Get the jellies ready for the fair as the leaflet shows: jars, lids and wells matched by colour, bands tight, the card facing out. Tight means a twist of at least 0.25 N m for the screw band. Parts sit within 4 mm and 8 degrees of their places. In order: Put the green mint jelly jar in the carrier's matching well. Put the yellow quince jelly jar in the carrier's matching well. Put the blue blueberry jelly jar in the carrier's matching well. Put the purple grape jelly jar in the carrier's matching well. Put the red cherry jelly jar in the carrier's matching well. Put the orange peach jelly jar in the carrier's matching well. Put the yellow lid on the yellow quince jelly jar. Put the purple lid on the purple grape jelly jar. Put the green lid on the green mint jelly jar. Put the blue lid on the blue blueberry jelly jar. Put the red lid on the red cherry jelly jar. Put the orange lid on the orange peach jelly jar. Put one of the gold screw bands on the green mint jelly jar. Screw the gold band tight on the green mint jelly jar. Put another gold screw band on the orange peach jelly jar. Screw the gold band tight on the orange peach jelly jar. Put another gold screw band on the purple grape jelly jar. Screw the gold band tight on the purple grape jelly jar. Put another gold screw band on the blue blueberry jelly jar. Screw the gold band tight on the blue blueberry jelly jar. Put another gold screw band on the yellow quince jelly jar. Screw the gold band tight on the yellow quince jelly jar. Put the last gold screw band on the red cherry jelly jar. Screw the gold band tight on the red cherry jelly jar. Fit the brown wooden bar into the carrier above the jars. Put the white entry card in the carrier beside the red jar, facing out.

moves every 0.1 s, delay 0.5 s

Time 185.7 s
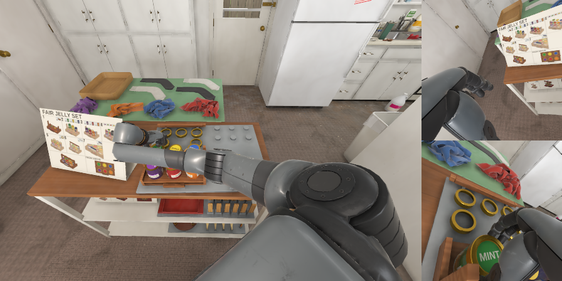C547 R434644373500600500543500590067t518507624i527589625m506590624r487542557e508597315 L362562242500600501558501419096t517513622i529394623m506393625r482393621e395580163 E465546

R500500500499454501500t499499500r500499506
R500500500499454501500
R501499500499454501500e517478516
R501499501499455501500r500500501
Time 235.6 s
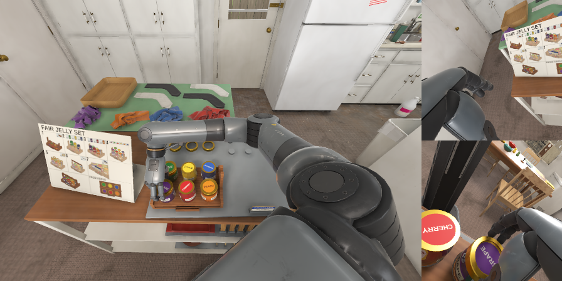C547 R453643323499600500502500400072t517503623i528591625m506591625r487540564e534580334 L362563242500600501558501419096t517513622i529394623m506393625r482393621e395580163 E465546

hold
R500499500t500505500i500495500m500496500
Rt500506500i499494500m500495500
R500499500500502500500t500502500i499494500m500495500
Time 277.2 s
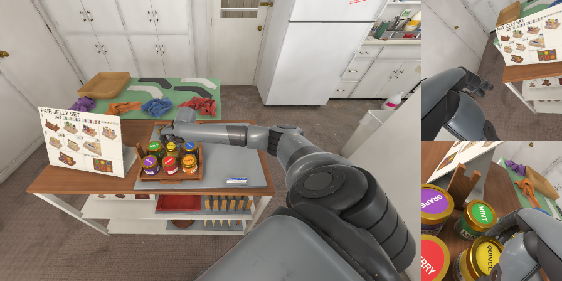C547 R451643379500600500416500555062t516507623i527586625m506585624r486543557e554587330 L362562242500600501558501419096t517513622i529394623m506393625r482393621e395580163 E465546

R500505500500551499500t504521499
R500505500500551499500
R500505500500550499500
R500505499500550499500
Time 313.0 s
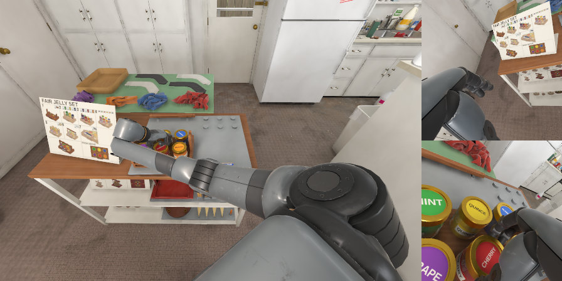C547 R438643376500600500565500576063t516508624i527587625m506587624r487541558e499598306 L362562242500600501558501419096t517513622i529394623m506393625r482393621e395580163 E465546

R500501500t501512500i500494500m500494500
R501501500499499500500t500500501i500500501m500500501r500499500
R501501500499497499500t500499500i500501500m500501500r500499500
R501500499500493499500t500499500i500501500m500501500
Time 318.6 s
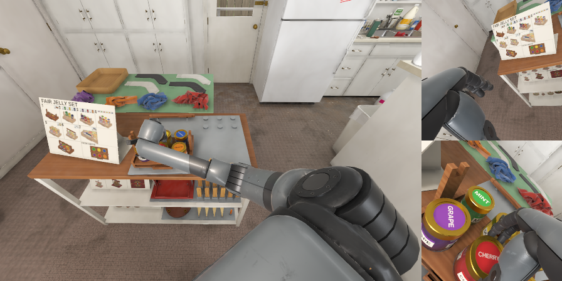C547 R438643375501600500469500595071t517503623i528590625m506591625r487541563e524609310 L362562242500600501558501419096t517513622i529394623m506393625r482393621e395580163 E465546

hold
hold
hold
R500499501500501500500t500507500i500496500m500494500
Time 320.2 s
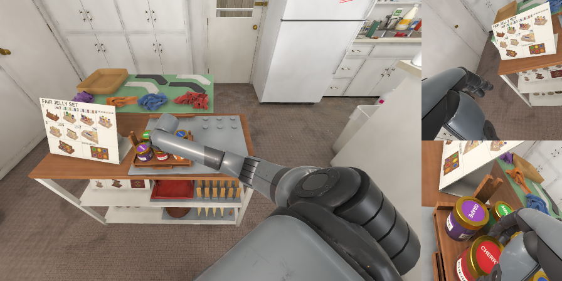C547 R437644376499600501434499575062t516508623i527586625m506587624r487541563e534607316 L361562242499600501558501419096t517513622i529394623m506393625r482393621e394580164 E465546

R502513500499537498500
R502513500499534499500r500501498
R502513500499533499500
R502513499499526499500
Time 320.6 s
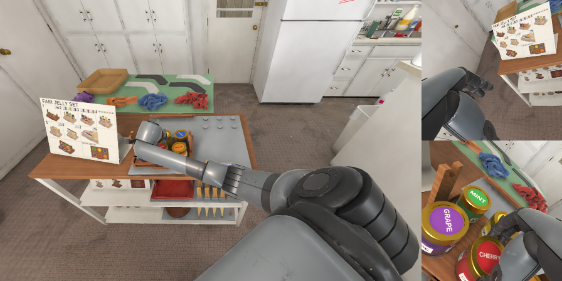C547 R437644376499600501495499600062t515509623i527586625m506587624r487541559e521609310 L362562242500600501558501419096t517513622i529394623m506393625r482393621e395580164 E465546

hold
R503513499498504499500
hold
hold
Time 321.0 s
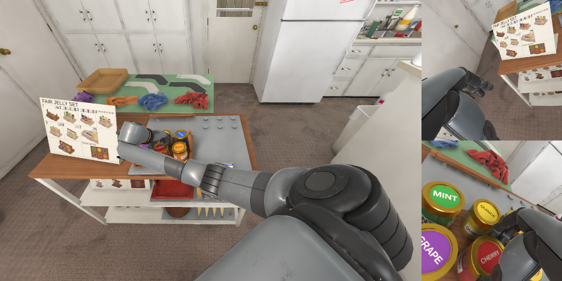C547 R437644376499600501548500588062t514509623i527586625m506587624r487542557e505603307 L362562242500600501558501419096t517513622i529394623m506393625r482393621e395580164 E465546

R501504500499500500500t503517499i499492500m500491499
R502506499499500499500t499500500i500499500m500499500
R502505499499497499500t499499500i500501500m500501500
R502502499499491499500t500499500i500502500m500502500
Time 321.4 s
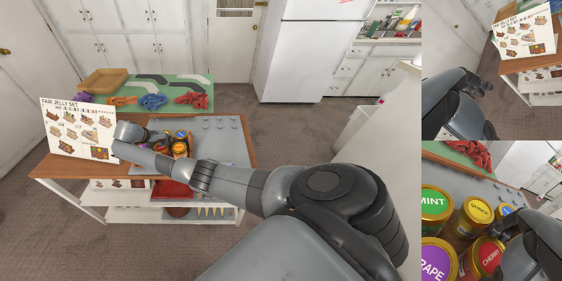C547 R437644376499600501561499579062t512509623i527586625m506588624r486542556e498598306 L362562242500600501558501419096t517513622i529394623m506393625r482393621e395580164 E465546

R502500499499479500500t500499500i500502500m500502500
R502499500499468500500t500499500i500503500m500503500e536520506
R502499501500463500500t502494500i500504500m500503500r500499504e545515515
R501500501500462501500t504496500i500502500m500501500r500498506
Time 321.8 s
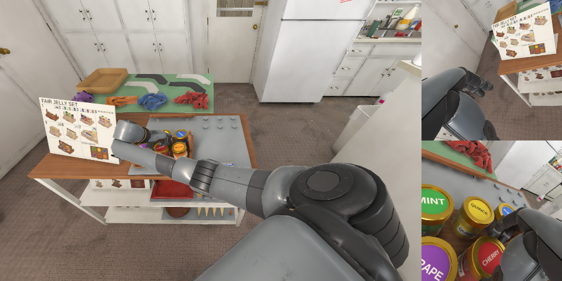C547 R438644376500600501560499580064t511507623i527587625m506589624r486542556e499598305 L362562242500600501558501419096t517513622i529394623m506393625r482393621e395580163 E465546

R500501500499461501500t505498501i500499500m500499501r500498507
R500500500499464500500t503501501m500498501r500499506e534504510
R499502500499478500500r500500504
hold
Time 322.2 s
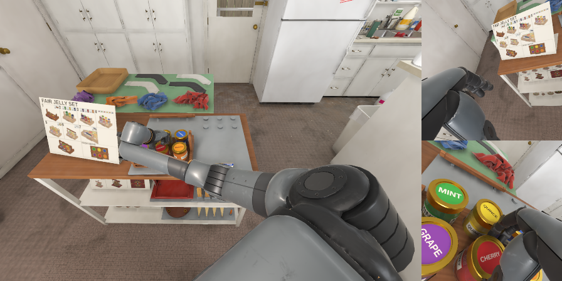C547 R438644375501600500528500596070t512505623i528590625m506591624r486542556e508604306 L362562242500600501558501419096t517513622i529394623m506393625r482393621e395580163 E465546

R499502501499498501500r500500501
Rr500500501
R500502500
Rt500501500i500497500m500497500
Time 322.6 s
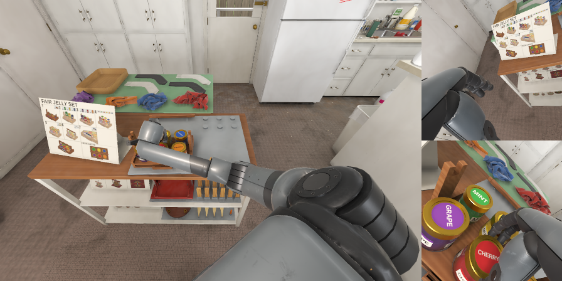C547 R438644376501600501476499597072t516502624i528590625m506590625r487540565e524608312 L361562242500600501558501419096t517513622i529394623m506393625r482393621e394580163 E465546

R500500501499501500500t500507500i499492500m500491500
R500498501499502500500t500510500i499490500m500490500
R500498500499505500500t500502500i500499500m500500499
R500500499500508500500t501510500i500496500m500496499r500500499
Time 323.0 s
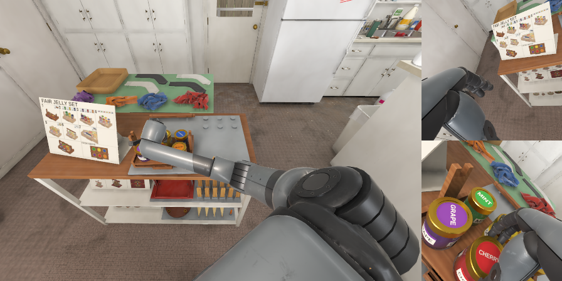C547 R438644375500600501472499596071t516503624i528590625m506590625r487540566e527608312 L362562242500600501558501419096t517513622i529394623m506393625r482393621e395580163 E465546

R500505499500513500500t502523499i499490500m500489498r500500497
R500511500500518500500t503532496i499484499m500484497
R501514500500521499500m500484497r500500497
R501514500499523499500t506532496i499484499m500482497r500500497
R502513500498527499500t509531496m500481497r500500497
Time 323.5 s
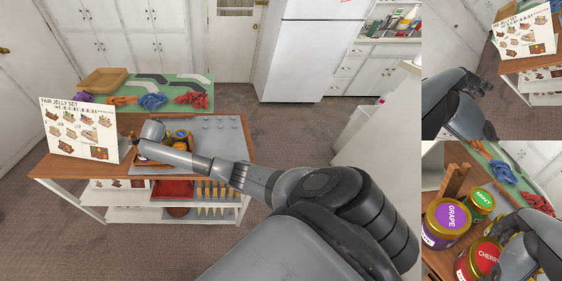C547 R439644375500600500476500597065t516505624i527585625m506586625r487540567e526608312 L362562241500600501558501419096t517513622i529394623m506393625r482393621e395580163 E465546

R503514500498530499500t507531495i499484498m500482497r500500497
R502514499499525499500r500500497
R502514499499517499500
R500501501500500500500t509531496r500501498
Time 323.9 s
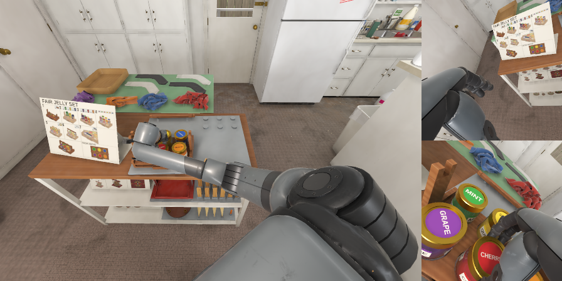C547 R437644376499600501499499600062t512508623i527585625m506587624r487540563e519607311 L362562242500600501558501419096t517513622i529394623m506393625r482393621e394580164 E465546

hold
hold
R500502501t505533496i499485499r500501499
hold
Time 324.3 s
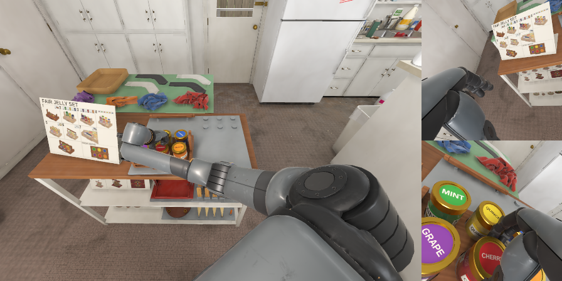C547 R437645376499600502535499594061t509508623i527584624m506587624r487540560e509604308 L362562242500600501558501419096t517513622i529394623m506393625r482393621e395580163 E465546

Rt504531496i499486499m500484498r500501499
R500502501t502515500i500493500m500492500
R500501501t501500500i500500499m500499500r500499501
Rt501499500i500501500m500501500r500499501
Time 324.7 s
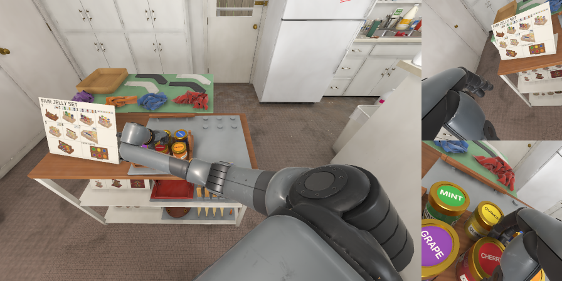C547 R437644376499600502534499594062t512507623i527583624m506586624r487541558e509604308 L362562242500600501558501419096t517513622i529394623m506393625r482393621e394580163 E465546

Rt501499500i500502500m500502500
R500499500t501499500i500502500m500502500
R500498500t501498500i500503500m500503500
R501492501t503497500i500505500m500505500r500499504
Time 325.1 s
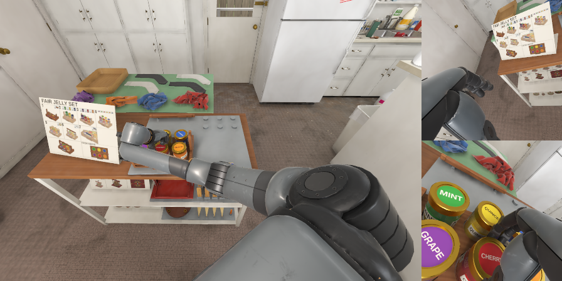C547 R437644376499600502534499594062t510506623i527583625m506586624r486542557e509604308 L362562242500600501558501419096t517513622i529394623m506393625r482393621e395580163 E465546

R501483502t504499500m500503500r500499505
R504473507500498500500t504500501m500501500r500499506
R510464513500495500500m500499500r500500505e510492516
R518464523499493500500r500500504e517491521
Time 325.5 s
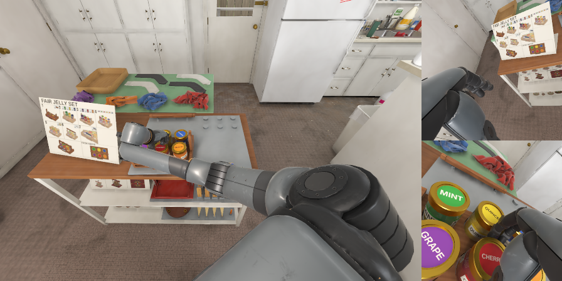C547 R437644376499600502535499594067t511503623i527586624m506588624r487541558e509604308 L362562242500600501558501419096t517513622i529394623m506393625r482393621e395580163 E465546

R525472532499491500500t501501500
R529482539499490499500
R531491541499491499500
R531498542500491500500
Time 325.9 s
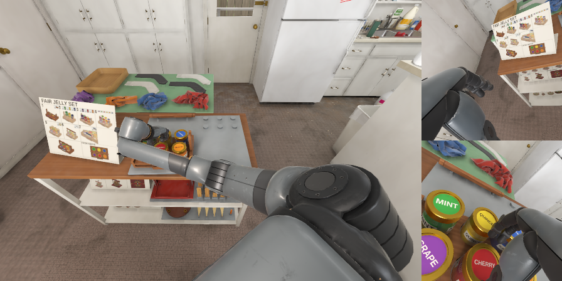C547 R438637377499600502533499594073t515502623i528590624m506592624r487540563e509603309 L362562242500600501558501419096t517513622i529394623m506393625r482393621e395580163 E465546

R532503542500490500500
R532510540500490500500
R529518536500491500500
R521523527500492500500
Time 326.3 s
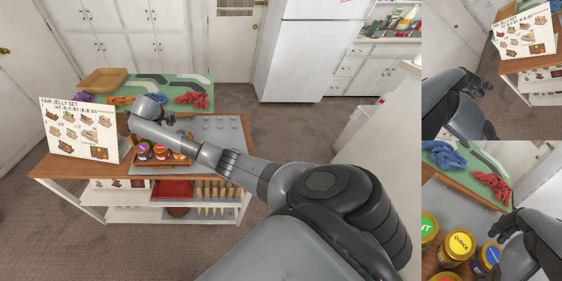C547 R448625390500600501521499598072t516503624i528590624m506591624r487540566e517599318 L362562242500600501558501419096t517513622i529394623m506393625r482393621e395580163 E465546

R511523514500494500500
R504517505
R501508501
hold
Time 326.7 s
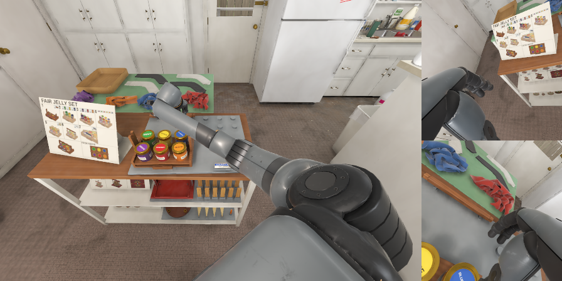C547 R461626408500600500506500600072t516503623i528590624m506591624r487540566e525596323 L362562242500600501558501419096t517513622i529394623m506393625r482393621e395580163 E465546

hold
hold
hold
hold
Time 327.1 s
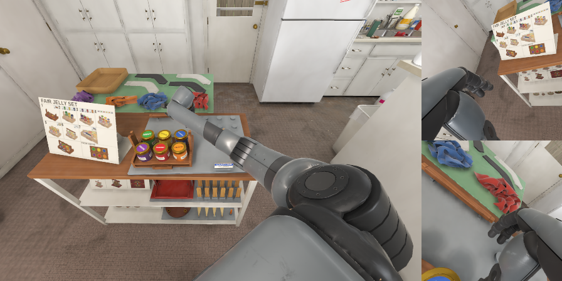C547 R467634416501600499498501600072t516503623i528590624m506591624r487540566e528595324 L362562241500600501558501419096t517513622i529394623m506393625r482393621e395580163 E465546

R499501499
hold
hold
hold
B504500500
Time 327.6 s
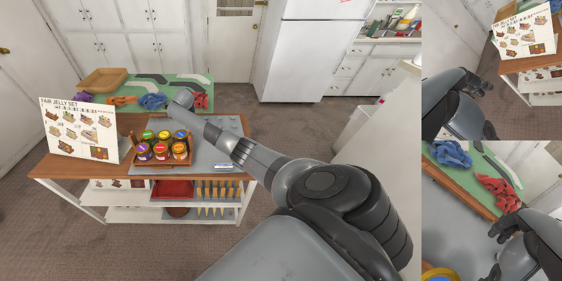C547 R467635416500600500498500600072t516503623i528590624m506591624r487540566e528596324 L362562241500600501558501419096t517513622i529394623m506393625r482393621e395580163 E465546

B513500500
B526500500
B538500500
B549500499
B556500499
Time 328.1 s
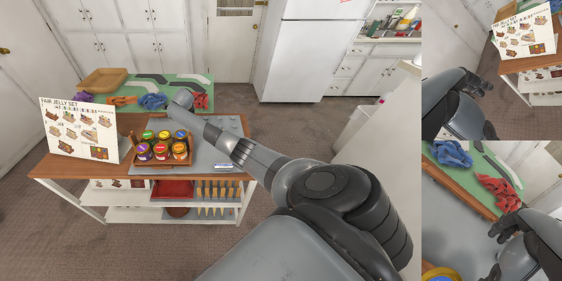C547 R467635416500600500498500600072t516503623i528590624m506591624r487540566e528596324 L362562242500600501558501419096t517513622i529394623m506393625r482393621e395580163 E465546

R499501502500499500500 B559500499
B561500499
B560500499
B555500500
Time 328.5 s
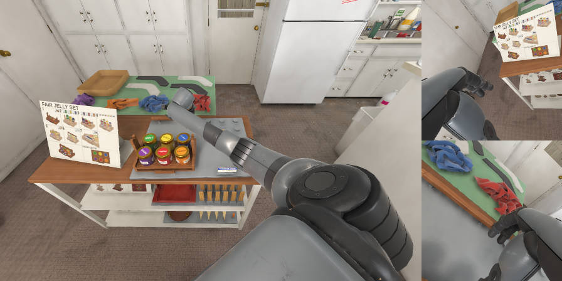C547 R467634417500600500498500600072t516503623i528590624m506591624r487540566e527596325 L361562242499600501558501419096t517513622i529394623m506393625r482393621e394580164 E465546

B547500500
B537500500
B526500499
B512500500
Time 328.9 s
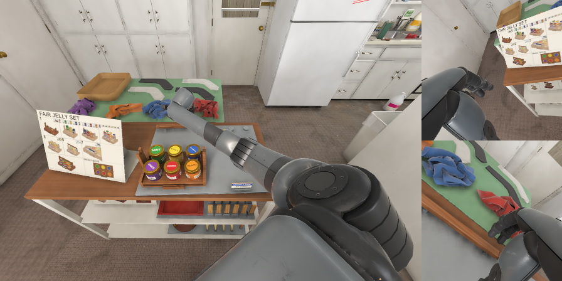C547 R467635416500600500497500600072t516503623i528590624m506591624r487540566e528596324 L362562242500600501558501419096t517513622i529394623m506393625r482393621e395580163 E465546

hold
hold
hold
hold
